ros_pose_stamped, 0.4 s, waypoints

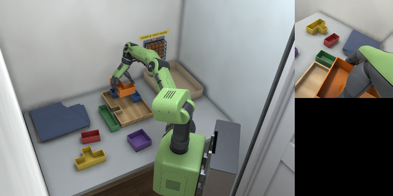R 461 -553 190, -23 5 -97, 70 70 -13, 96, tips 15 -13 123, 21 102 126, 4 98 126, -13 98 122. Base. Camera -17 757 1305, 19 -73 -65, -96 -27 2
pose: {position: {x: 0.4613, y: -0.5534, z: 0.1898}, orientation: {x: -0.384, y: -0.915, z: 0.022, w: 0.117}}
gripper: {position: 0.0960}
thumb: {thumb_x: 0.0151, thumb_y: -0.0128, thumb_z: 0.1228}
index: {index_x: 0.0209, index_y: 0.1016, index_z: 0.1256}
middle: {middle_x: 0.0040, middle_y: 0.0980, middle_z: 0.1256}
ring: {ring_x: -0.0129, ring_y: 0.0979, ring_z: 0.1220}
base: {forward: 0.0000, left: 0.0000, turn_left: 0.000}

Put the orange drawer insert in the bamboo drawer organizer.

pose: {position: {x: 0.4213, y: -0.6140, z: 0.2105}, orientation: {x: -0.388, y: -0.917, z: 0.040, w: 0.086}}
gripper: {position: 0.0831}
thumb: {thumb_x: 0.0165, thumb_y: 0.0381, thumb_z: 0.1247}
index: {index_x: 0.0199, index_y: 0.0826, index_z: 0.1292}
middle: {middle_x: 0.0049, middle_y: 0.0840, middle_z: 0.1247}
ring: {ring_x: -0.0117, ring_y: 0.0924, ring_z: 0.1224}
